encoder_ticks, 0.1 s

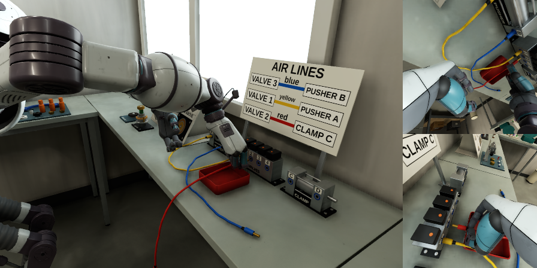R joints -14 118 33 96 -101 73 -46, 764 -575 904, 29 20 -94, -11 -96 -24, 0, tips 24 48 134, 27 67 136, 9 56 78. L joints 120 5 -90 91 107 -38 155, 613 -444 988, -19 -98 3, 1 3 100, 25, tips 21 -35 153, 30 -81 155, 6 -81 155. Torso joints 327. Camera 279 -1184 1320, 47 80 -37, 86 -50 0
1891,3387,2421,3144,895,2879,1528,0,24,48,134,27,67,136,9,56,78,3419,2106,1024,3086,3261,1616,3816,25,21,-35,153,30,-81,155,6,-81,155,327

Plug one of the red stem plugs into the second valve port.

1882,3400,2425,3128,905,2874,1523,0,25,59,128,29,57,130,9,57,78,3419,2106,1024,3086,3261,1616,3816,25,21,-35,153,30,-81,155,6,-80,155,327
